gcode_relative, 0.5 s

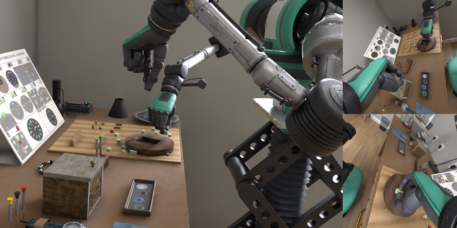R 345 -128 835, 1 0 -100, 35 94 1, 1, tips 18 34 106, 20 57 108, 7 43 68, -10 40 61, -21 40 55. L 402 234 1062, 0 0 -100, -57 82 0, 0, tips 14 -41 123, 18 -52 126, 6 -44 68, -10 -42 60, -21 -40 54. Base. Camera 386 1011 1206, -5 -97 -26, -99 3 10

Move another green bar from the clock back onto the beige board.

T1 G91 G1 X51.4 Y-110.5 Z-9.1 A0.0 B0.0 C0.0 S0.0
T1 M100 (middle) 0.0 0.1 -2.9
T1 M100 (ring) 0.1 1.2 -2.5
T1 M100 (little) -0.6 0.1 -3.0
